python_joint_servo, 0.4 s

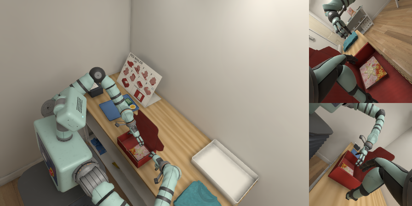R joints 16 74 -4 114 142 -74 -36, 407 -263 951, 7 33 -94, 19 92 34, 70, tips 13 -2 104, 18 80 106, 4 81 105. L joints 127 31 -128 105 -10 6 117, 435 -48 900, 3 1 -100, -12 99 1, 81, tips 12 23 96, 18 -101 97, 3 -102 98. Torso joints 217. Base. Camera -48 -635 2012, 51 49 -70, 76 -64 11
right.servo_j([0.284, 1.284, -0.063, 1.988, 2.480, -1.298, -0.630])
right.gripper.move(0.070)
right.move_thumb(0.013, -0.002, 0.104)
right.move_index(0.018, 0.080, 0.106)
right.move_middle(0.004, 0.081, 0.105)
left.servo_j([2.219, 0.541, -2.229, 1.836, -0.168, 0.110, 2.043])
left.gripper.move(0.081)
left.move_thumb(0.012, 0.023, 0.096)
left.move_index(0.018, -0.101, 0.097)
left.move_middle(0.003, -0.102, 0.098)
torso.move(0.217)
base.move(0.000, 0.000, 0.000)

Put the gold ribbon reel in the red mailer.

right.servo_j([0.283, 1.285, -0.062, 1.987, 2.481, -1.299, -0.630])
left.servo_j([2.276, 0.800, -2.392, 2.083, -0.143, -0.033, 2.014])
left.move_thumb(0.013, 0.023, 0.096)
